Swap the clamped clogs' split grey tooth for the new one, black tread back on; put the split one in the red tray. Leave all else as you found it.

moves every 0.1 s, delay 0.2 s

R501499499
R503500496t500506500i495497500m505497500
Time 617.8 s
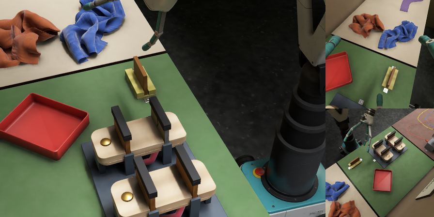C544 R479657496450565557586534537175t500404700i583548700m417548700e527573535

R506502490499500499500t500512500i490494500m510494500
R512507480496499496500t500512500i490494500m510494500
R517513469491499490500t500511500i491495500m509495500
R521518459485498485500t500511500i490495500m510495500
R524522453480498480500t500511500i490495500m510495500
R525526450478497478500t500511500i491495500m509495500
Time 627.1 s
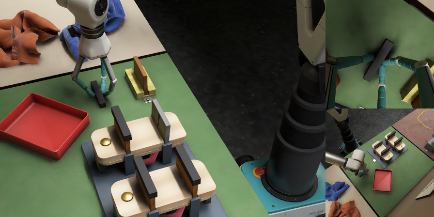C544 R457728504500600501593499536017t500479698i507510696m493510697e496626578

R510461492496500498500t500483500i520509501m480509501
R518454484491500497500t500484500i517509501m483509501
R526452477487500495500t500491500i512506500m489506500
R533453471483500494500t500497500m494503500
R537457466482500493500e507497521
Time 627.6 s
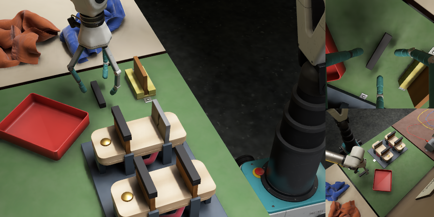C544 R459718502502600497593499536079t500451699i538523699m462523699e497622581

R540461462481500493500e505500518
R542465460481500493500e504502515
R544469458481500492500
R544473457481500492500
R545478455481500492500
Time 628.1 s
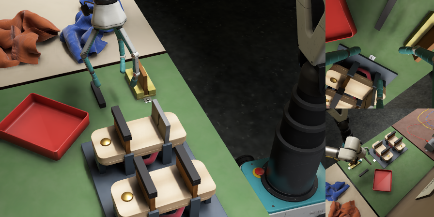C544 R474701487510596474593500536090t500448699i545526699m456526699e499619588

R544484453481500493500
R542492454482500493500
R538500457484500494500
R528506465
R519509474493500498500
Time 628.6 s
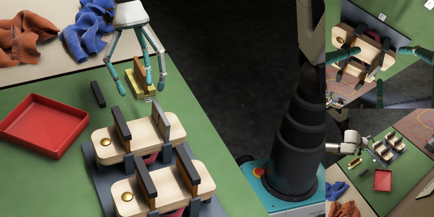C544 R491693468519585451593500536090t500448699i545526699m456526699e499625590

R511507484
hold
hold
hold
hold
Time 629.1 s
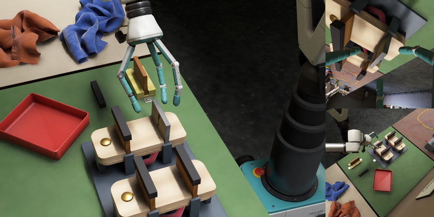C544 R499695457522579442593500536090t500448699i545526699m456526699e497630587

R502505496t500506500i495497500m505497500
R503510493t500511500i490494500m510494500
R505513490501501500500t500512500i490494500m510494500
R505513490t500512500i490494500m510494500
R505510491t500512500i490494500m510494500
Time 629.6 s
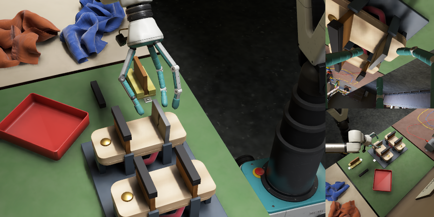C544 R499697456522578442593500536074t500456699i538522699m463522700e497631586

R504509492500500500500t500512500i490494500m510494500e498503494
Rt500512500i490494500m511494500
Rt500512500i490494500m511494500
Rt500512500i490494500m511494500
Rt500512500i490494500m511494500
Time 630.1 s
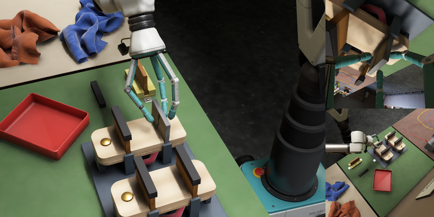C544 R500701453522579442594500535038t500475699i523513699m478513700e496632583

Rt500506500i490494500m509495500
Rt500501500i496498500m505497500
Rt500502499i500499500m501498499
R502499499t500519493i483489492m519487491
R502496499t500534485i463478478m538477477
R502492499t500545476i451471466m549470465
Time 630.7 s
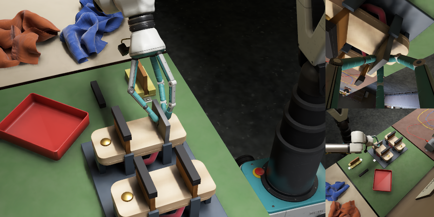C544 R500701453522579442594500535014t500485700i511507700m490507700e496631583

R502487500i457471469m542470468
R502482500t500544477m540470470
R502473500t500542478i458470469m539469469
R500464500
R493454502499499502500i458469469m539468469
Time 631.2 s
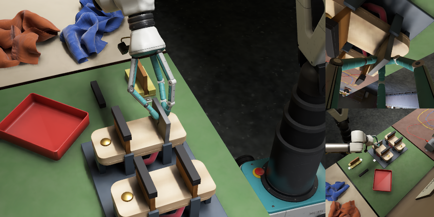C544 R500699453522579442594500535004t500489698i505506697m498506697e496630583

R484452504498498504500
R469458505496496506500i459469470m538467470
R455464507495495508500
R442476510494494510500
R434485512493493511500e499513505
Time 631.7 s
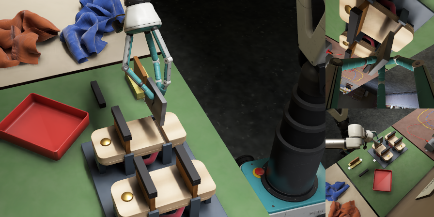C544 R496683454520578441593504537004t500489698i505506697m498506697e497625584

R431497513493493511500t500543478i460468470m537466471
R429504513493493512500
R430512513493494512500
R431517512493494512500
R433523512494494512500
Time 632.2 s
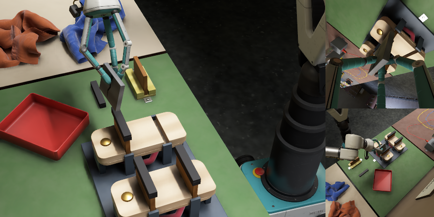C544 R471678458516575436588519544004t500488698i505505697m498506697e497629586

R434528512494494513500i461468471m536465472
R437534512494495513500
R441539511494495513500
R449545510495496512500t500543477m534465472
R459547508496496511500
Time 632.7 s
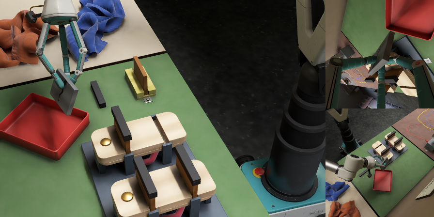C544 R443687463510571430579537549004t500488698i505505697m498506697e495641581

R473542505
R485533503i463468472
R494520500
R499509500m533465473
R501502499500500501500
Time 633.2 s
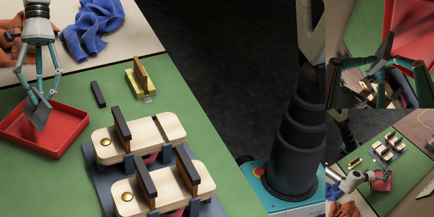C544 R426704466505568427571549551004t500488698i505505697m498505697e494653574

hold
R502499499500500501500t500544477m532464474
hold
Ri464467473m531464474
R502498500
hold
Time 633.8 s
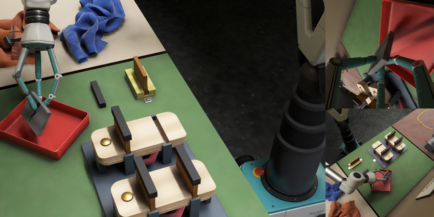C544 R426707466504568427570550551003t500488698i505505697m498505697e494655574

R501495500
R499489501i465467473m530464474
R497480501500500499500
R495468502501500499500
R494465502501501498500t500545476i466467474m529464475
R494470502
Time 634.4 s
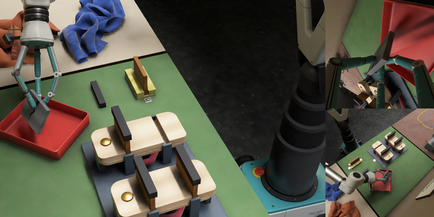C544 R425704466504568427571550551003t500487698i505504697m497505697e494654574

R495487502
R495508502501500498500i467467474m528464476
R497528501501500498500
R498545500501501497500
R500551499501501498500e502526487
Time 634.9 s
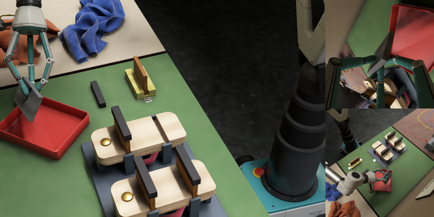C544 R422696467505569428572548551003t500487698i505504697m497504697e493650571

R500548500501501498500i468467475e502523486
R501539500
R502528500
R502517500i469466475m527465477
R502508500
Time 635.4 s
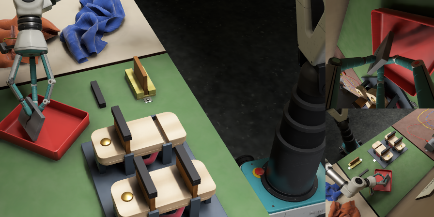C544 R421714468507569428574544551003t500487698i505504697m497504697e494658566

hold
hold
hold
hold
hold
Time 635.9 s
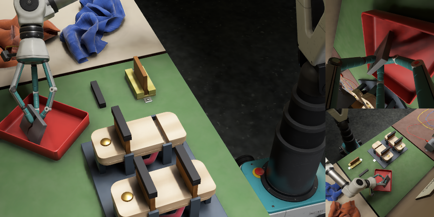C544 R421719468507570429574544551003t500486698i505503697m497504697e494660566

hold
R502498500
hold
Rt501547475
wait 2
R502497500t500525490i482484490m516485491
Rt500500501i500500501m500500501
Rt500499500i501500500m499500500
Rt500498500i501500500m499500500
R502498499t500499499i501500499m499500499
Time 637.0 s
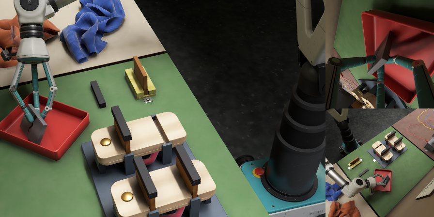C544 R421719468507570429574544551006t500485699i506505698m496505698e494660566

R502497499t500499499i502501499m498500499
R505492501t500491500i512506500m487506500
R508486503t500483501i520510502m478510502
R512477507t500481501i520511502m477511502
R516469510501500500500t500482500i518510501m481510501
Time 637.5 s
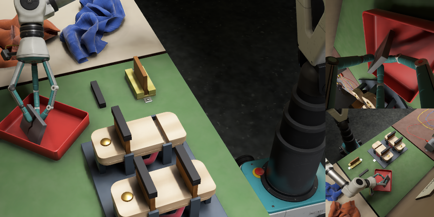C544 R422718468507570429574544551022t500477698i513508697m489508698e494660566

R524461516504501499500t500484500i515509500m484509500
R534456521508503498500t500484500i515509500m485509500
R544457527514505497500t500491500
R552462532519507496500t500497500
R557470535522508495500t500501500
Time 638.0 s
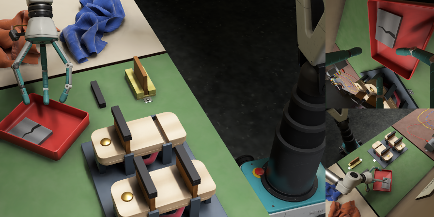C544 R430705474506573432575541551085t500449699i541524699m459524699e494652579

R559477536523509495500
R560484537524510495500e514453525
R561489537524511496500e515457522
R562495538524511497500e514460518
R562499538524511498500e514465514
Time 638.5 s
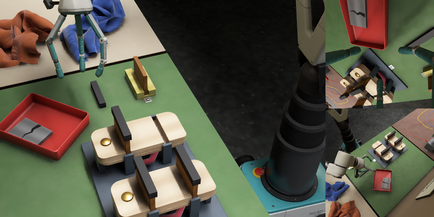C544 R452696489504589455584522550090t500448699i544526699m456526699e499632595

R561505538524511498500e512468508
R560511536524511499500e509474503
R555519534522511500500e506481499
R549526529519510500500
R535527521514507500500
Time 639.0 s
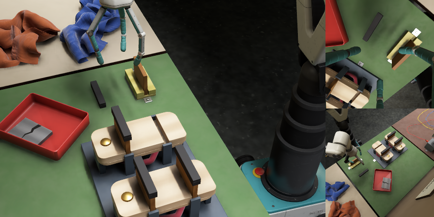C544 R475698506501599485591506541090t500448699i544526699m456526699e505617600

R523525513
R511517506
hold
hold
hold
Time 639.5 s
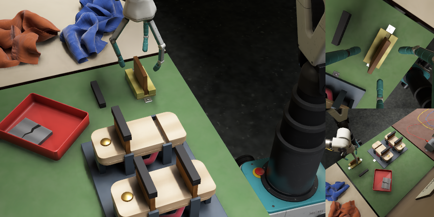C544 R486708514500600500594500534090t500448699i544526699m456526699e505615599

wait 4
R501499499
hold
hold
R501506499t500506500i495497500m505497500
R501512499t500511500i490494500m510494500
R501516499t500512500i490494500m510494500
R500516500t500512500i490494500m510494500
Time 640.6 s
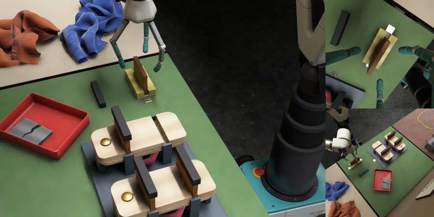C544 R486708515500600500594500534088t500449699i544525699m457526699e505615599

R501514500t500512500i490494500m510494500
R501511500t500512500i490494500m510494500
R501507499t500511500i490494500m510494500
R501503499t500511500i490494500m510494500
Rt500511500i490494500m510494500
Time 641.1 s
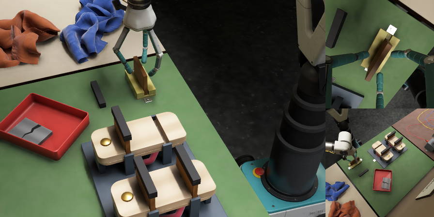C544 R486715515500600500594500534049t500470699i527516699m473516699e504618598

Rt500511500i490494500m510494500
Rt500501500i499499500m501499500
Rt500511496i486492495m514492495
Rt500527488i467481483m533481483
Rt500541480i451472469m549472469
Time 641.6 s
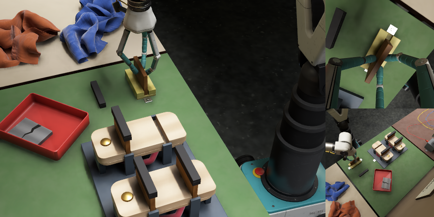C544 R486716515500600500594500534018t500485699i514508699m487508699e503619598

Rt500542478i460472472m540472472
Rt500541479m538471473
R501493499t500539481i459472471m541472471
R501486499
R502476497
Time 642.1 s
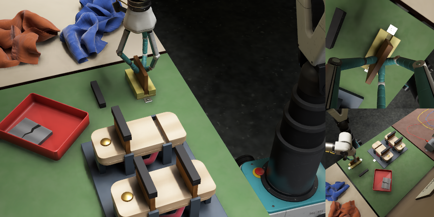C544 R486716515500600500594500534004t500489697i504506696m497506696e503619598

R503469493e504485499
R506462480
R509460466
R512461451
R514466442
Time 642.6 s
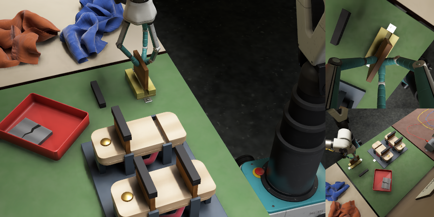C544 R487708513500600500594500534004t500489697i504506696m498507696e504615598

R515470437
R516474434e493484441
R517478433
R517482432500499501500
R517486431
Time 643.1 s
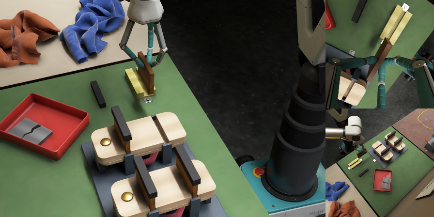C544 R491694491500600500594500534004t500489697i504506696m498507696e501607578

R517490431
R516496434
R515502441
R512507456
R508510471
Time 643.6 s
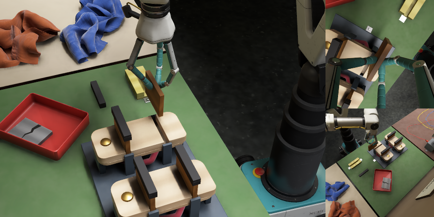C544 R497689465500600501594500535004t500489697i504506696m498506696e501604552

R504508485
hold
hold
hold
hold
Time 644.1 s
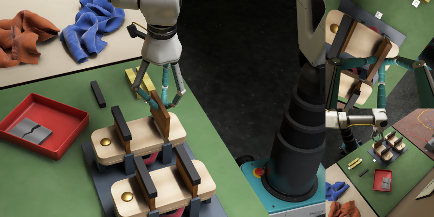C544 R500692453500600501594500535004t500489697i504506696m498506696e501606541

hold
R501500500499501499500
R501500500499502498500
R500500499498502498500
R500500499498502498500
hold
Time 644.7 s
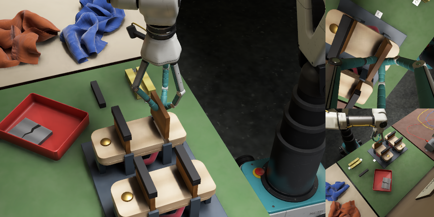C544 R500693453501600499594499534004t500489697i504506696m498506696e501607541

R501503499
R501505499
R501508499
R502509499
R502510500
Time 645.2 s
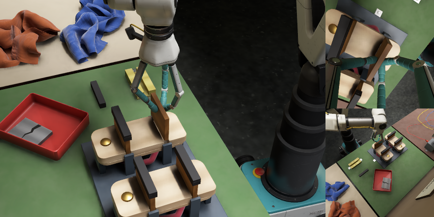C544 R500694452502600498594499533004t500489697i504506696m498506696e500608542

R502509500e499503499
R501509500
hold
hold
hold
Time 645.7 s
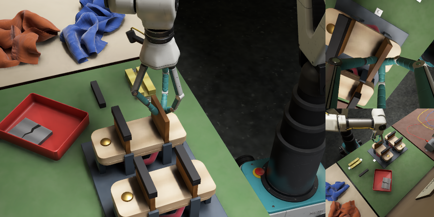C544 R500696452502600497594499533004t500489696i504506696m498507696e500609542

R500510499
R500514499
R500518500501500499500
R500521500
R500524500
R500524500
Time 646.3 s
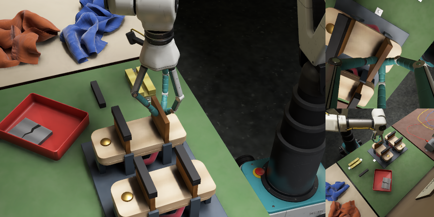C544 R500697452502600497595499533004t500490696i504507696m498507696e500609542

R500521499
R501516499
R501511499
R501506499501500500500
R501505500
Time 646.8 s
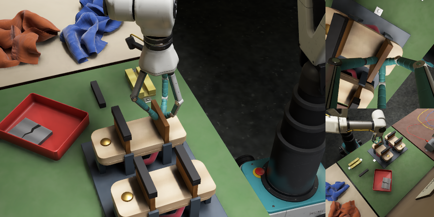C544 R500700452503600497595498532004t500490696i504507696m498508695e499611541

hold
hold
hold
R501505499t500520492i478484488m522484488
R501504499t500501500i500500501m500500501
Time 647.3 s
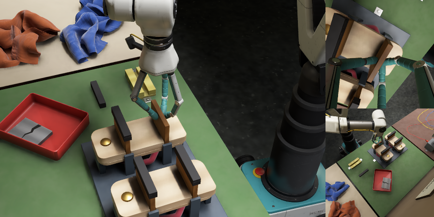C544 R500700452503600498595498532004t500490696i504507696m498508696e499611541

R501503499t500499500i501500500m499500500
Rt500498500i501500500m499500500
R501499500t500498500i501500499m499500499
R501495500t500498500m499500500
R501489500t500489501i511504501m487504501
R501483500t500482502i520507502m477507502
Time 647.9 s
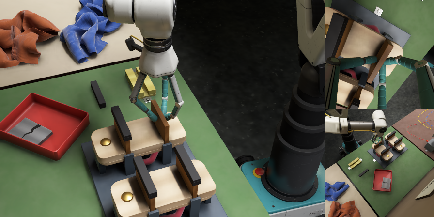C544 R500701452503600498595498532011t500487696i507509697m495510697e499611541

R501474500t500478502i524509502m474509502
R499469502t500479502i521509502m479509502
R493469509t500480501i517509501m484508501
R485474519t500482501i515508501m486508501
R474483533t500490500m490505500
